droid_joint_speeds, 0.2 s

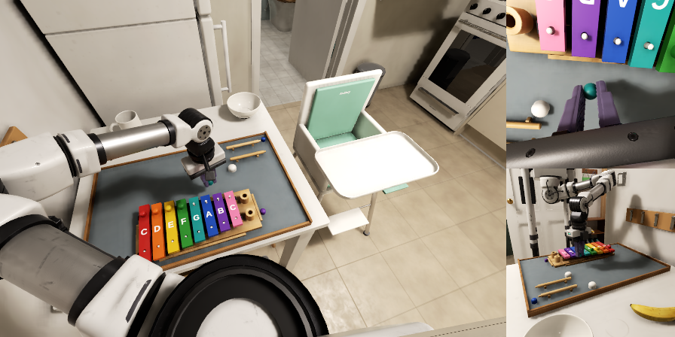R joints -67 105 105 121 84 70 102, 652 67 83, 0 0 -100, -45 89 0, 16. Torso joints 610. Base. Camera 245 -11 645, 61 -9 -79, -14 -99 0

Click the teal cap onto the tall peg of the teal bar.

[-0.68, 0.20, -0.20, 0.46, -0.12, 0.00, 0.23, 1.00, 0.000, 0.000, 0.000, 0.00]
